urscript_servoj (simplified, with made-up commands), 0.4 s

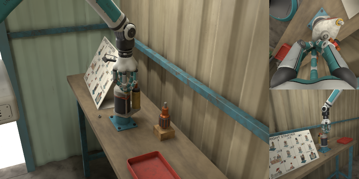R joints -16 45 92 0 42 31, 619 157 208, 0 0 -100, 96 -26 0, 8, tips 0 -12 146, 11 -4 146, 8 9 147, -8 10 147, -11 -5 147. Torso joints 898. Camera 132 -825 757, 42 78 -45, 88 -47 0
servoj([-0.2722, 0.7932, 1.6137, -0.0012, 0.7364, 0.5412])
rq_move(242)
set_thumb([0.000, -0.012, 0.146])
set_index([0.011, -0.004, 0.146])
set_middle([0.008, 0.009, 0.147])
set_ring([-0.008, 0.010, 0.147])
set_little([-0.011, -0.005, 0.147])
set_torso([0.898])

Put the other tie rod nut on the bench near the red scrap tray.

servoj([-0.2725, 0.7930, 1.6147, -0.0066, 0.7347, -0.3121])
rq_move(255)
set_thumb([0.000, 0.001, 0.138])
set_index([-0.008, 0.002, 0.133])
set_middle([-0.005, -0.007, 0.133])
set_ring([0.006, -0.006, 0.134])
set_little([0.007, 0.005, 0.134])
